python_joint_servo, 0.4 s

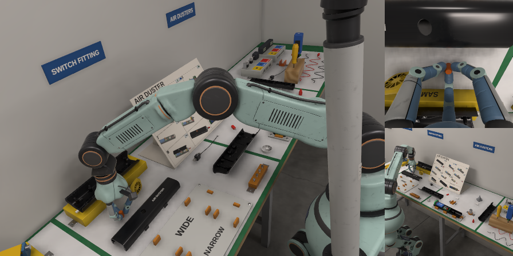R joints -45 52 58 -8 62 -27, 444 462 822, 1 0 -100, 26 97 0, 11, tips 0 -14 147, 11 6 148, -11 7 148. Torso joints 202. Base. Camera -191 637 1498, 65 -52 -55, -68 -72 -12
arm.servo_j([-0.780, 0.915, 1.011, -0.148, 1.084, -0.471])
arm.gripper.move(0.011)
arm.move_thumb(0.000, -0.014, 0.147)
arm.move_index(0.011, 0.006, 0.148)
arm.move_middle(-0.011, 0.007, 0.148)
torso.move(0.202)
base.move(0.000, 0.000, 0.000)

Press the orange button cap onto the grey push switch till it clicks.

arm.servo_j([-0.780, 0.911, 1.010, -0.148, 1.090, -0.471])
arm.move_thumb(0.000, 0.007, 0.135)
arm.move_index(-0.015, -0.009, 0.127)
arm.move_middle(0.015, -0.008, 0.127)
